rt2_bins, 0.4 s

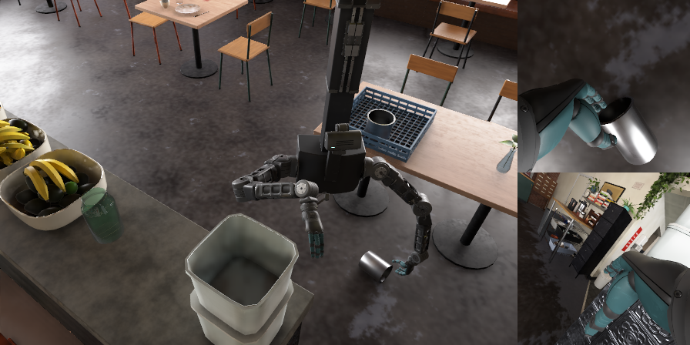R 638 -126 1074, 40 5 -92, 91 13 40, 96, tips 15 -12 123, 21 104 125, 4 106 125, -13 106 122. L 134 492 211, -58 -56 -60, -43 -42 80, 57, tips 15 -11 125, 21 -83 125, 4 -83 125, -12 -84 122. Base. Camera 1569 -324 2334, -73 -2 -69, -3 100 0

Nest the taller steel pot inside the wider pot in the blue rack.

0 128 128 100 128 128 128 0 128 128 128 128 128 128 128 128 128 128 128 128 128 128 100 128 128 128 103 128 128 128 128 128 128 128 128 128 128 128 128 128 128 128
